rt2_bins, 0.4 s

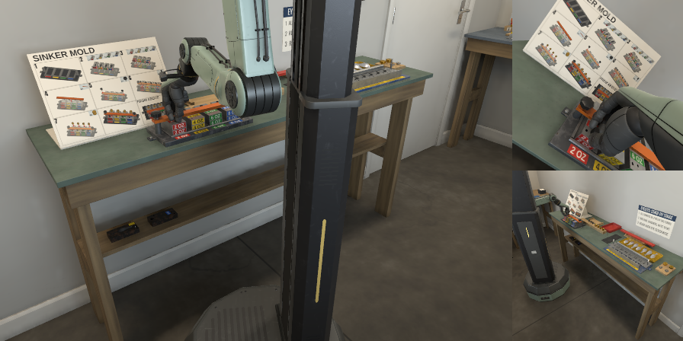R 250 -334 936, 1 -3 -100, 49 -87 3, 7, tips 20 42 148, 31 68 150, 8 68 149, -13 51 68. Base. Camera 126 900 1420, -9 -87 -49, -99 11 -1

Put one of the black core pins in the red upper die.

0 128 128 133 128 128 128 229 128 125 128 128 132 128 128 132 128 128 128 128 128 128 128
